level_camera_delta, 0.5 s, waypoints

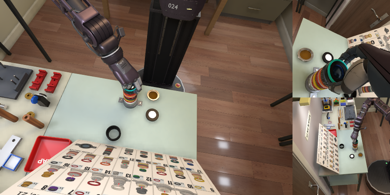R -21 478 293, 0 100 0, 79 0 -62, 48, tips 12 10 104, 20 70 105, 5 70 105, -8 36 47, -18 35 42. Base. Camera 621, 7 89 45, 100 -8 0

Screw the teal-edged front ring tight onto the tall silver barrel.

R500500500501602500486t502519497i499490499m500492498r500500500l500500500
